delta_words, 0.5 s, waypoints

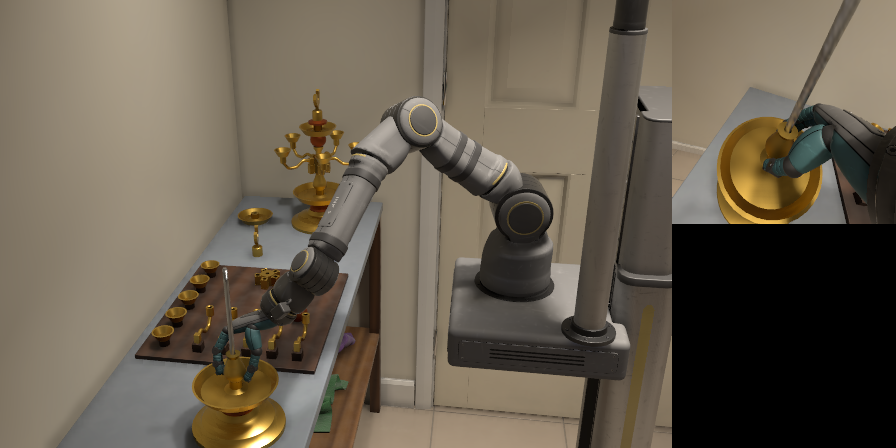R -184 746 1055, -19 89 -41, -90 0 43, 37, tips 13 14 105, 20 64 105, 6 64 105. Base. Camera 857, -1 42 91, 100 2 0

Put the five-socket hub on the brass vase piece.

R right 6 up 8 away 12 tipaway 0 open 9t500495500i500504500m500505500 B500500500
